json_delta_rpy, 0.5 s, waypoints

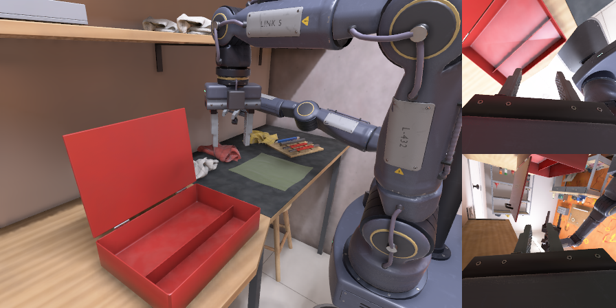R 627 -75 244, -33 93 -13, -90 -36 -24, 25. L 399 250 283, 1 0 -100, -71 -71 0, 60. Base. Camera 99 703 471, 51 -77 -38, -83 -56 2

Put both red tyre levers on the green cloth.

{"right": {"position": {"x": 0.5, "y": -2.8, "z": -0.1}}, "left": {"position": {"x": -0.1, "y": -2.8, "z": 0.7}, "rotation": {"roll": 0.1, "pitch": 0.0, "yaw": 0.0}}, "base": {"forward": 37.6, "left": -116.9, "turn_left": 0.1}}
